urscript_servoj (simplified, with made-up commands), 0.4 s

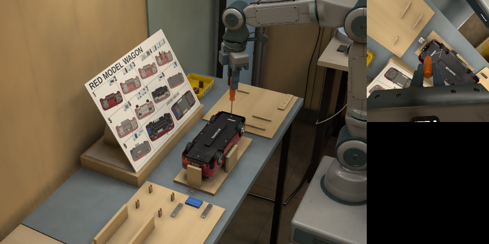R joints -6 1 -6 103 0 75 134, 457 1 223, 1 0 -100, -72 69 -1, 17. Torso joints 370. Camera -48 1219 983, 40 -72 -57, -88 -48 -2
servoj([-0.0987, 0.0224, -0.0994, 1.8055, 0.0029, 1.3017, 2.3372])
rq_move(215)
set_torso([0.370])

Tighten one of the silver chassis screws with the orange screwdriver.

servoj([-0.0835, 0.0204, -0.0839, 1.8094, 0.0068, 1.3024, 1.3575])
rq_move(255)
